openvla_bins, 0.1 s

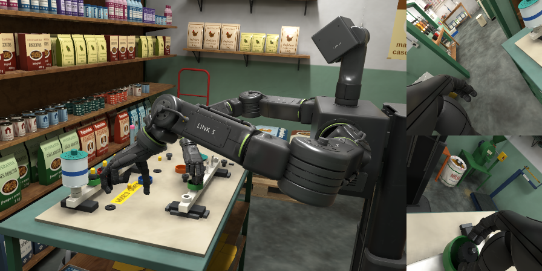R -26 151 1256, -4 96 27, 38 27 -89, 35, tips 12 15 104, 20 63 106, 5 63 105, -9 33 56, -18 33 50. L -165 116 774, -5 96 28, 100 6 -3, 69, tips 13 2 105, 20 -80 105, 5 -80 105, -8 -33 55, -18 -33 50. Base. Camera 598, 5 -96 -28

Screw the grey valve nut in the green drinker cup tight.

128 128 128 130 128 128 96 128 131 128 128 124 128 128 125 128 128 128 128 128 128 128 128 128 128 128 128 128 218 128 128 128 128 128 128 128 128 128 128 128 128 128 128 128 128 128 128
